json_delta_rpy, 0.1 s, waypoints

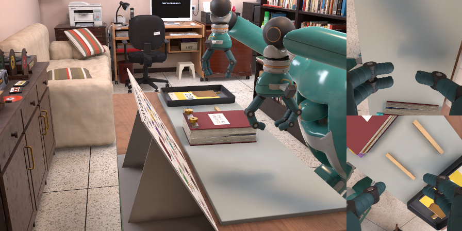R 414 -208 176, -1 0 -100, 65 -76 0, 59, tips 0 -39 146, 12 37 146, -12 38 147. L 469 268 146, -1 1 -100, 100 -10 -1, 30, tips 0 24 129, 12 -23 131, -12 -23 130. Base. Camera 932 1011 488, -26 -90 -34, -96 27 0

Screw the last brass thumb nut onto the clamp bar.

{"done": true}
